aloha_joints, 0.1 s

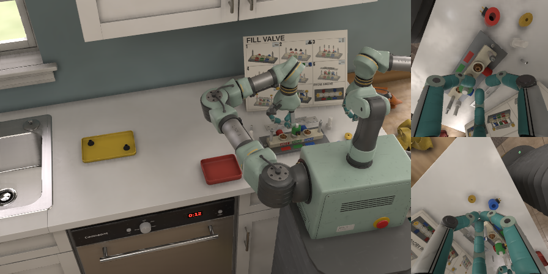R joints 108 44 -96 116 -111 110 99, 431 -197 137, 0 0 -100, -45 89 0, 3, tips 0 -9 146, 8 5 146, -9 4 146. L joints 92 21 -79 101 -131 125 108, 468 52 109, 0 0 -100, 33 94 0, 19, tips 0 20 132, 14 -8 132, -14 -8 132. Torso joints 370. Base. Camera -803 542 1312, 72 -11 -69, -17 -99 -2
[1.598, 0.361, -1.387, 1.771, -2.278, 2.186, 1.885, 0.14, 0.000, 0.020, 0.132, 0.014, -0.008, 0.132, -0.014, -0.008, 0.132, 1.893, 0.771, -1.677, 2.030, -1.937, 1.920, 1.731, 0.02, 0.000, -0.009, 0.146, 0.008, 0.005, 0.146, -0.009, 0.004, 0.146, 0.370, 0.000, 0.000, 0.000]

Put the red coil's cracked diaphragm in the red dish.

[1.599, 0.355, -1.385, 1.777, -2.277, 2.189, 1.895, 0.13, 0.000, 0.018, 0.132, 0.015, -0.009, 0.132, -0.015, -0.009, 0.132, 1.893, 0.771, -1.677, 2.030, -1.937, 1.920, 1.731, 0.00, 0.000, -0.001, 0.142, -0.003, -0.001, 0.140, 0.002, -0.002, 0.140, 0.370, 0.000, 0.000, 0.000]
